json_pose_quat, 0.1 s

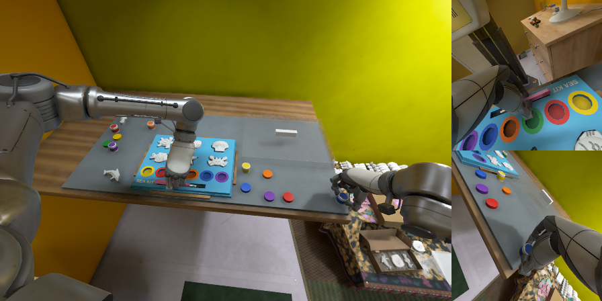R 534 -230 25, 0 0 -100, 77 64 0, 12, tips 16 31 122, 18 70 123, 7 49 68, -11 47 60. L 446 283 34, -5 20 -98, 97 26 0, 0, tips 18 -40 123, 19 -63 124, 7 -48 68, -11 -46 60. Base. Head 15 46. Camera 114 21 574, 68 18 -71, 26 -96 0
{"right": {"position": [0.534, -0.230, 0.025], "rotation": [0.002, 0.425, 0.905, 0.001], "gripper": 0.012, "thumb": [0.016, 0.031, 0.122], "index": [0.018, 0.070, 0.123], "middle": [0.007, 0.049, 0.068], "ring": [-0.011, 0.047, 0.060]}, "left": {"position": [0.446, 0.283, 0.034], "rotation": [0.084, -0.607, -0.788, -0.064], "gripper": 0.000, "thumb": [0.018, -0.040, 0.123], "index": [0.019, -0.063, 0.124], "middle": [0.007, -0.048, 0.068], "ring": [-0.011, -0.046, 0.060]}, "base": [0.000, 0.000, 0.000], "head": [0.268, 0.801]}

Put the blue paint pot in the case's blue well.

{"right": {"position": [0.534, -0.229, 0.025], "rotation": [0.002, 0.425, 0.905, 0.000], "gripper": 0.000, "thumb": [0.016, 0.038, 0.120], "index": [0.019, 0.062, 0.120]}, "left": {"position": [0.446, 0.285, 0.033], "rotation": [0.085, -0.607, -0.788, -0.064], "gripper": 0.001, "thumb": [0.018, -0.038, 0.122], "index": [0.019, -0.064, 0.124]}}
